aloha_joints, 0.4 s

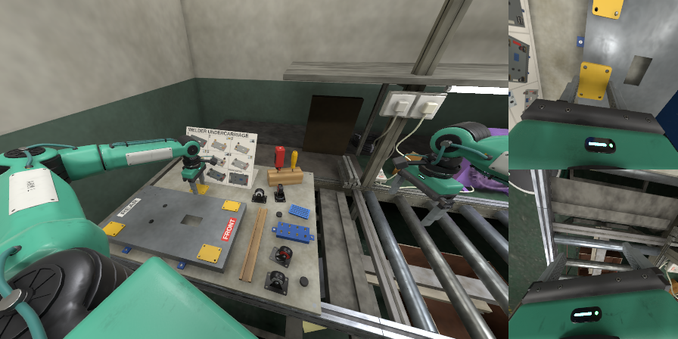R joints 102 33 -97 87 -80 91 -72, 638 -182 264, 0 -1 -100, 82 58 0, 110. L joints 98 84 -110 102 89 -79 -56, 478 541 125, 0 0 -100, -96 -28 0, 53. Torso joints 614. Base. Camera 116 32 644, 69 41 -59, 51 -86 0
[1.716, 1.457, -1.914, 1.774, 1.559, -1.373, -0.973, 0.48, 1.778, 0.584, -1.692, 1.520, -1.403, 1.588, -1.259, 1.00, 0.614, 0.000, 0.000, 0.000]

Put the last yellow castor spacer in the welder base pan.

[1.680, 1.572, -1.875, 1.623, 1.569, -1.381, -1.231, 0.38, 1.778, 0.584, -1.693, 1.519, -1.403, 1.588, -1.260, 1.00, 0.614, 0.000, 0.000, 0.000]
